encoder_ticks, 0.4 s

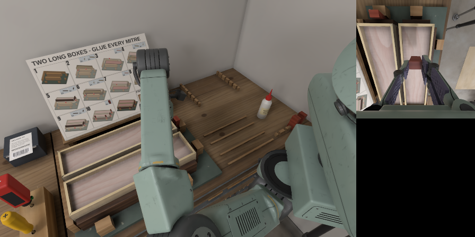R joints -55 118 59 111 51 105 66, 578 -73 211, 0 0 -100, -71 70 0, 29. Torso joints 598. Base. Camera 414 300 693, 19 -67 -71, -96 -27 -1
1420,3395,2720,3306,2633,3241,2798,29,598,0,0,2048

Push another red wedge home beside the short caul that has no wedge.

1528,3397,2666,3384,2582,3223,2595,15,599,0,0,2048
